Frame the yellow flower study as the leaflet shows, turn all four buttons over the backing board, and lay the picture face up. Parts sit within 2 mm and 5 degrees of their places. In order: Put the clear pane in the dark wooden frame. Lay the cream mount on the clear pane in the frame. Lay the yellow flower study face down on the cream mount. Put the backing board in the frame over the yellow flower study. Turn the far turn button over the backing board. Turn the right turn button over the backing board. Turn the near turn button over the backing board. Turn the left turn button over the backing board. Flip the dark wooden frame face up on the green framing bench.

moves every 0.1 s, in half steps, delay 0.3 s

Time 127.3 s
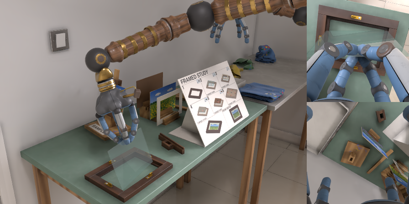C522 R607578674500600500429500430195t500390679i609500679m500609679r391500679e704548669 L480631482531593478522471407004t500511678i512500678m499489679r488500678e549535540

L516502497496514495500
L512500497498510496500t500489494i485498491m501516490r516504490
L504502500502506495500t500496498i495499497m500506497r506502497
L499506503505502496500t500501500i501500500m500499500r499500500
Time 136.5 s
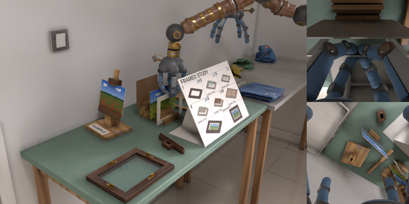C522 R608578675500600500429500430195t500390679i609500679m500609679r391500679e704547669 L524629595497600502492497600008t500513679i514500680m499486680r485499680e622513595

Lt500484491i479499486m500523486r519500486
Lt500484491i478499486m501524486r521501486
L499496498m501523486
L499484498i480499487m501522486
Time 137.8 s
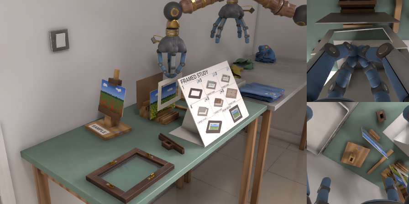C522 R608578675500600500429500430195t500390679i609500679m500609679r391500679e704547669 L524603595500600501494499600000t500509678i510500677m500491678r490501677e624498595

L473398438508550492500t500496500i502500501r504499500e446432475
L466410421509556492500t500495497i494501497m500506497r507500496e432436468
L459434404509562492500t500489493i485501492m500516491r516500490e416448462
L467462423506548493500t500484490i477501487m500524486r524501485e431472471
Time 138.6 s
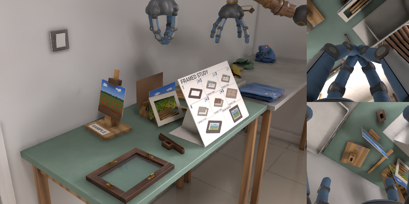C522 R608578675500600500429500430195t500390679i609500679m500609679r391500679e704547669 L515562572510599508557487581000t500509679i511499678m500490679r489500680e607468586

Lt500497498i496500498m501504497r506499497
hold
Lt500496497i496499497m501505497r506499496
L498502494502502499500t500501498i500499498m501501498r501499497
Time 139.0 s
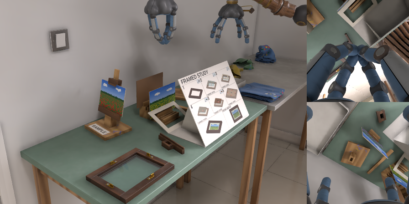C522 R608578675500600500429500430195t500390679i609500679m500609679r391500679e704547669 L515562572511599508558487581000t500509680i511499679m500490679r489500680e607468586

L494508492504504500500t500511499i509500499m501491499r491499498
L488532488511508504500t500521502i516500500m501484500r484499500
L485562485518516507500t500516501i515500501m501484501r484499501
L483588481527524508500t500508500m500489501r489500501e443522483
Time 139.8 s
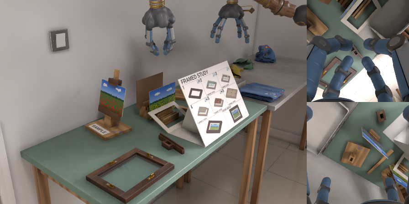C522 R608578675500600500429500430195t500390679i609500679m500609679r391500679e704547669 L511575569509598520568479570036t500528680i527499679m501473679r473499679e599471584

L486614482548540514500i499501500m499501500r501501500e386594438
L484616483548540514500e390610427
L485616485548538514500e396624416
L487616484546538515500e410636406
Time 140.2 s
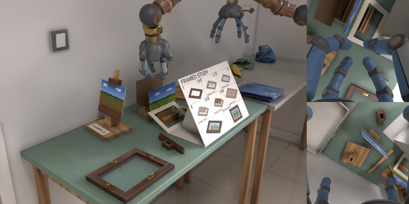C522 R608578675500600500429500430195t500390679i609500679m500609679r391500679e704547669 L507600567510588547587469539038t500528679i528499679m501471679r471499679e578482575

L487614484543536514500e425642397
L487604486538530512500e445636397
L488590488530524509500e465624404
L492564492520516507500e488600431
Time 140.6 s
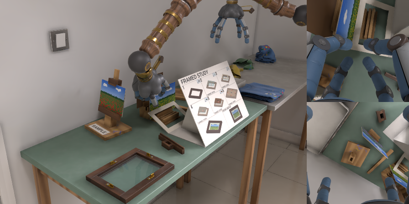C522 R608578675500600500429500430195t500390679i609500679m500609679r391500679e704548670 L504625565520568570596472500037t500528679i528500679m500472679r472500679e556508558

L498538494511508506500e504572463
L502516499e505540487
hold
L503498501
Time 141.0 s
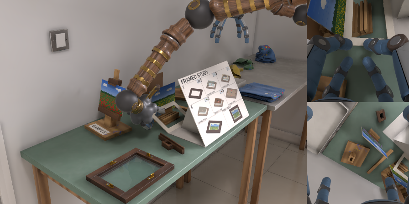C522 R607578674500600500429500430195t500390679i609500679m500609679r391500679e704547669 L501645563531553579595481475037t500528679i528500679m500472679r472500679e548534538

hold
hold
L504502505
L506508513
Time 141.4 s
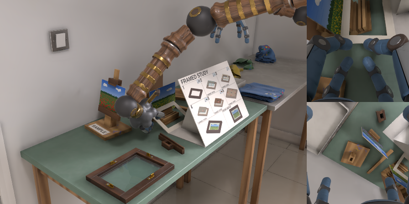C522 R608578675500600500429500430195t500390679i609500679m500609679r391500679e704547669 L501647563531552580595483474037t500528679i528500679m500472679r472500679e549539537

L508516523
L511520530e513530505
L516518532e522534515
L519512529
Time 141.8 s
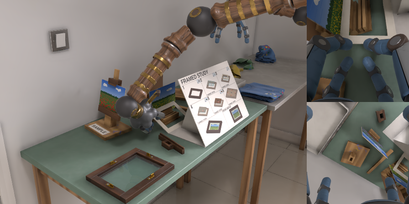C522 R608578674500600500429500430195t500390679i609500679m500609679r391500679e704547669 L501648564531552580595483474037t500528679i528500679m500472679r472500679e549539537

L520504526501500502500
L524500525
L519498520
L515498515
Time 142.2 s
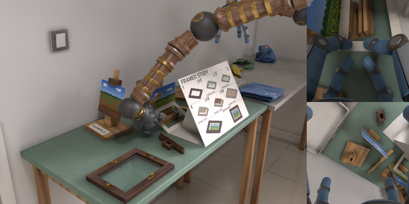C522 R607578675500600500429500430195t500390679i609500679m500609679r391500679e704547669 L504652571532552580595483474037t500528679i528500679m500472679r472500679e553544541

L511494506
L510486498
L508482492501502497500
L509478490505502496500t500497500i498500500m500502500r503500500
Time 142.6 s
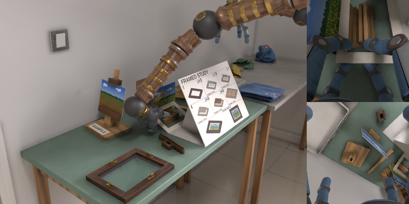C522 R608578675500600500429500430195t500390679i609500679m500609679r391500679e704547669 L507653576531552580595483474037t500528679i528500679m500472679r472500679e556543545

L508476488507504495500t500495500i495500500m500505500r505500500
L508474488509506492500t500495500i495500500m500505500r506500500
L508474488511508491500t500495500i495500500m500506500r506500500
L508476488513510490500t500495500i494500500m500506500r506500500
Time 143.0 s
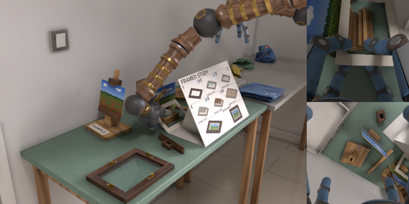C522 R608578675500600500429500430195t500390679i609500679m500609679r391500679e704547669 L509649575533550580595482473036t500528679i527500679m500473679r472500679e556541547

L508478488513510490500t500495500i494500500m500506500r506500500
L509480492513510490500t500495500i494500500m500506500r506500500
L512480493513508490500t500495499i494500499m500506499r506500499e484514463
L513480494509506492500t500495499i494500499m500506499r507500499
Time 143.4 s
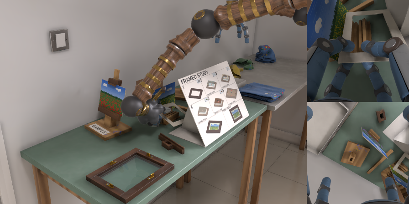C522 R608578675500600500429500430195t500390679i609500679m500609679r391500679e704547669 L511644572540541582591478466023t500521679i522500679m500479679r479500679e553542542

L507476495505504496500t500495500i494500500m500506500r506500500
L501472493500502500500i499500500m500505500r501500500
L499458487496500502500t500498498i494500496m500505496r506501496
L497444482493498505500t500491493i484499489m500515489r517501489
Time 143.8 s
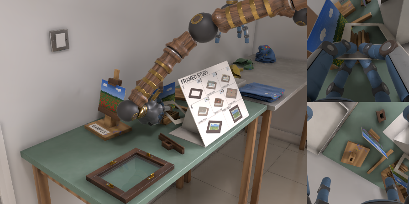C522 R608578674500600500429500430195t500390679i609500679m500609679r391500679e704547669 L513639571548531582588475458010t500515678i515500679m500485679r485500679e551544536

L494438481493500505500t500485490i476499484m500523484r525501483
L497442482493500503500t500484489i475499483m500524483r526501482e495454519
L497456484494500502500t500485490i476499484m500523484r525501483
L498470490
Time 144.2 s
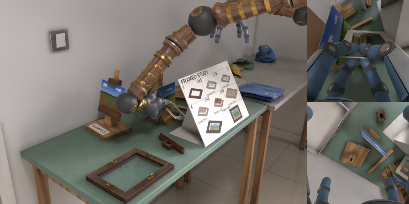C522 R607578675500600500429500430195t500390679i609500679m500609679r391500679e704547669 L512631568547534582588476459006t500513678i513501678m500488678r487499679e551537542

L500486496498502501500t500486491i477498485
hold
hold
L503498497502500499500
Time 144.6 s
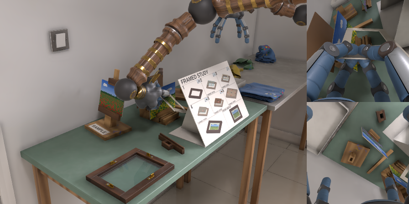C522 R608578675500600500429500430195t500390679i609500679m500609679r391500679e704547669 L511621565546538580589476461003t500512677i512501677m500489677r489499678e551529546

hold
L501496497
L497490493497500503500
L490482482492498506500
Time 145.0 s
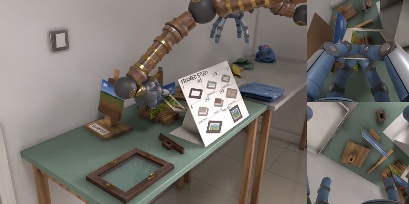C522 R608578675500600500429500430195t500390679i609500679m500609679r391500679e704547669 L511621565546538580589476460003t500512677i512501677m500489677r489499678e551528546

L481468467482496510500e498462512
L473456453476496515500e494432511
L467448444473496518500e497430514
L466446441468496518500e508448523
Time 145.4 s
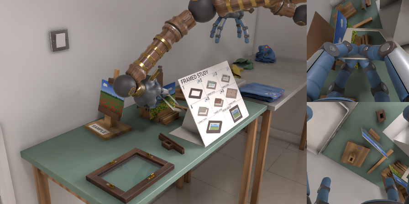C522 R607578675500600500429500430195t500390679i609500679m500609679r391500679e704547669 L509619563545542579589477462003t500512677i512501677m500489677r489499678e551526547

L463446440468496518500e512458523
L462446442468496518500i477497485m501523485r525502484e514462522
L464448441468496518500e517468523
L466448441469496520500e516470522
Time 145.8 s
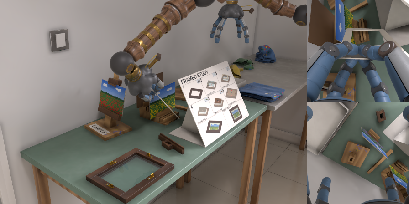C522 R608578674500600500429500430195t500390679i609500679m500609679r391500679e704547669 L502610551536562570593481470003t500512677i512501677m500489677r489499678e551512551

L468454440469496520500
L469460439468496518500
L478474438468496518500
L481484434469496520500e521506524
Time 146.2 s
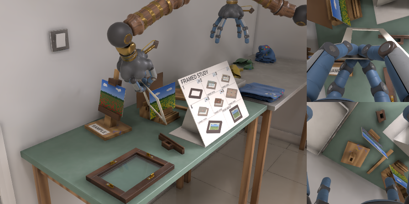C522 R608578675500600500429500430195t500390679i609500679m500609679r391500679e704547669 L493599537523581554597488477004t500512677i512501677m500489677r489499678e555504556

L487496434469496520500
L491504432468496518500e526542526
L494514431468496518500i477496485r525503483e528558525
L499524426469494520500
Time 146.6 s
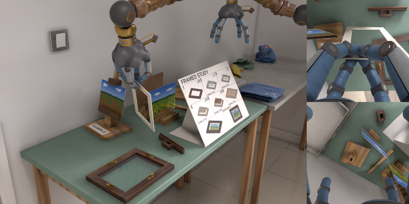C522 R608578675500600500429500430195t500390679i609500679m500609679r391500679e704547669 L486593522509593534598497481004t500512677i512501677m500489677r489499678e559503561

L502528428469494520500
L502528428468496518500
L500528430468496518500
L501530436473496518500
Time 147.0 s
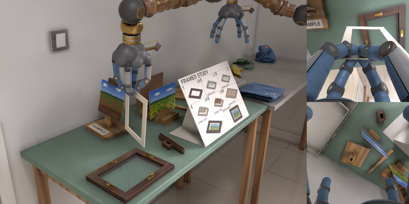C522 R608578675500600500429500430195t500390679i609500679m500609679r391500679e704547669 L484596506494599512599507485004t500512677i512501677m500489677r489499678e565512566

L501536452480496513500e527554508
L502538469486498508500e519540503
L503534486
L502524495496500502500
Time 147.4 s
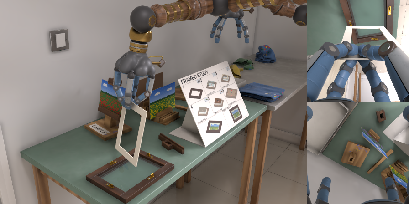C522 R608578675500600500429500430195t500390679i609500679m500609679r391500679e704547669 L483602490481598490597517485004t500512677i511501677m500489678r489499678e571526569

L502512499
hold
hold
hold
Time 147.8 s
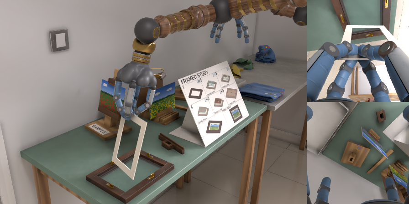C522 R608578675500600500429500430195t500390679i609500679m500609679r391500679e704547669 L483610486478596484597520485004t500512677i511501677m500489678r489499678e573532569

L500502496
L495508493
L492516491
L488522488
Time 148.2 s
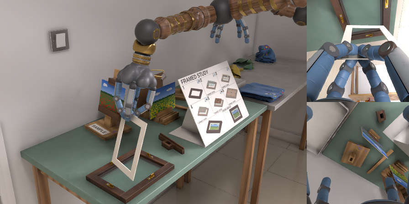C522 R608578675500600500429500430195t500390679i609500679m500609679r391500679e704547669 L483610486478596483597520485004t500512677i511501677m500489678r489499678e574533569

L487522486498500501500
L487520486498498501500
L486514488498494501500i478495486r525504483
L485508491497488503500
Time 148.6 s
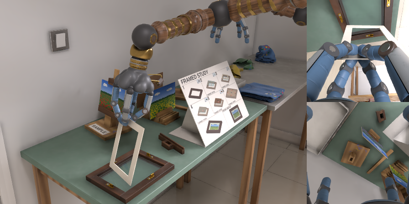C522 R608578675500600500429500430195t500390679i609500679m500609679r391500679e704547669 L480614484478596483597520485004t500512677i511501677m500489678r489499678e572535567

L484504494495484504500
L486502493495482504500e496502495
L486502493498482505500e493498494
L486500493498482505500
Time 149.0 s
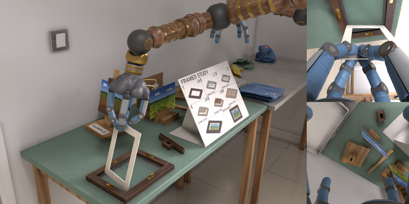C522 R608578675500600500429500430195t500390679i609500679m500609679r391500679e704547669 L477618482478595480597521491004t500512677i511500677m500489678r489499678e570538564

L489500494497486503500
L494500496496492502500t500489494i483496490m501518489r519503488
L500502500501498502500t500496498i494499497m500506497r507501496
L507504506503502501500t500501500i501500500m500499500r499500500
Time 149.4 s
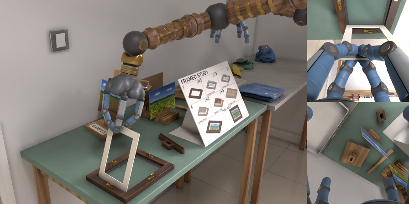C522 R608578675500600500429500430195t500390679i609500679m500609679r391500679e704547669 L473618480478594474597523504004t500512677i511500678m500489678r489499678e569537563

L514504512i501500500r499500500
L518508516t500502499i502500499m501499499r499500499
L519512520t500502499i502499499m501498499r498501499
L524518525t500506500i507499500m501493500r493501500e522506517
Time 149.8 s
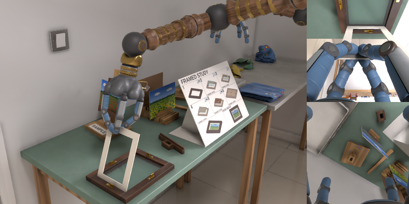C522 R608578675500600500429500430195t500390679i609500679m500609679r391500679e704547669 L473619481478594474597524505007t500513678i513501678m499487678r487499679e569538563

L527524528502500499500t500514501i515499501m501485501r485501500
L529530531t500519501i519499501m501480501r481501500
L528538529502500499500t500519501i519500501m500480501r481500501
L527544528t500518501i518500501m500482501r482500501
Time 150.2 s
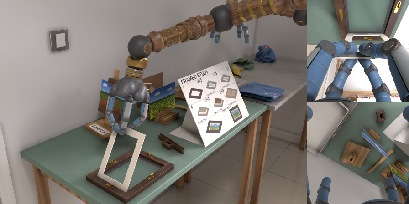C522 R608578675500600500429500430195t500390679i609500679m500609679r391500679e704547669 L477623486478594474597524505015t500518677i517501677m500483677r483500678e574540566

L525552524t500517501i518500501m500482501r482500501e522522506
L521554524502500499500
L519554520
L519552518502502499500
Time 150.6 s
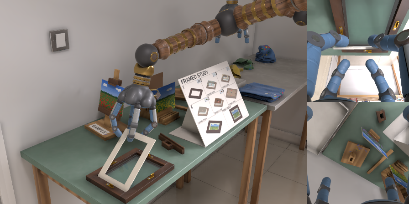C522 R608578675500600500429500430195t500390679i609500679m500609679r391500679e704547669 L483632493479594475597523505062t500542679i539500679m500460679r461500679e580544569

L515550515
L510544509502500499500e504516494
L509536505
L506528504
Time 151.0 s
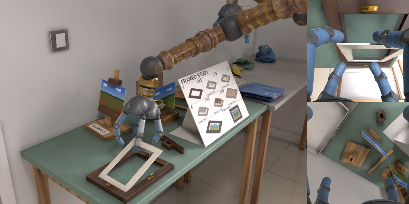C522 R608578675500600500429500430195t500390679i609500679m500609679r391500679e704547669 L487645498479595476597523505081t500551679i549500679m500450679r451500679e585549570

L505518502
L503510501
L503502503
L507500506
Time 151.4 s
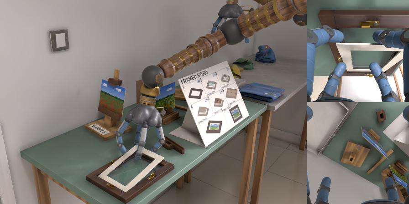C522 R608578675500600500429500430195t500390679i609500679m500609679r391500679e704547669 L489652499480595477597522506081t500551679i550500679m500450679r450500679e587553569

L509498507
L509498507
L510498509
L510496509
